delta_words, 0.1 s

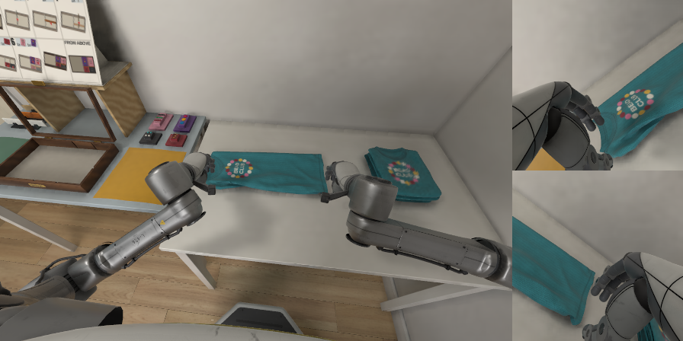R 240 542 381, 2 98 21, 9 -21 97, 43, tips 14 21 134, 25 80 135, 6 80 135, -12 81 132. L -160 542 416, 2 98 21, -9 21 -97, 43, tips 14 -21 134, 25 -80 135, 7 -80 135, -11 -81 132. Base. Head 6 50. Camera 659, 0 77 63, 100 0 0

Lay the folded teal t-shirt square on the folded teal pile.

R left 1 close 1t500500500i500500500m500500500r500500500 L left 1t499500500i500500500m500500500r500500500 B500498503
